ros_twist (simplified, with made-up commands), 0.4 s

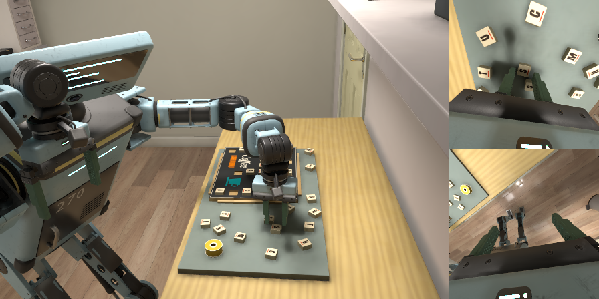R 367 -227 1136, 0 0 -100, 0 -100 0, 110. L 591 196 858, 1 -1 -100, -98 -22 0, 36. Base. Camera 929 -628 1505, -45 78 -44, 88 47 -7

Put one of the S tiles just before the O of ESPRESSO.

right_twist: {linear: {x: 0.000, y: 0.000, z: 0.000}, angular: {x: 0.00, y: 0.00, z: 0.00}}
right_gripper: {position: 0.110}
left_twist: {linear: {x: 0.000, y: 0.000, z: -0.050}, angular: {x: 0.00, y: 0.00, z: -0.02}}
left_gripper: {position: 0.036}
cmd_vel: {linear: {x: 0.000, y: 0.000}, angular: {z: 0.000}}
